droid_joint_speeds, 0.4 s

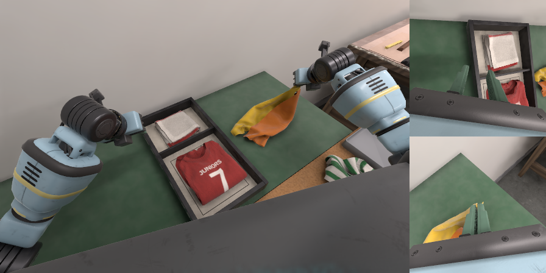R joints 52 50 -24 82 35 -67 24, 617 -529 957, 61 -24 -76, -26 -96 9, 2. L joints 54 18 -40 108 27 -94 49, 531 89 957, 49 -19 -85, -3 -98 20, 36. Torso joints 484. Base. Head -15 52. Camera 130 -20 1399, 59 -16 -79, -26 -97 0

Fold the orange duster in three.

[0.08, -0.14, -0.04, -0.59, -0.02, 0.28, -0.20, 0.96, 0.00, 0.00, 0.00, 0.00, 0.00, 0.00, 0.00, 0.67, 0.000, 0.000, 0.000, 0.000, 0.00, 0.00]
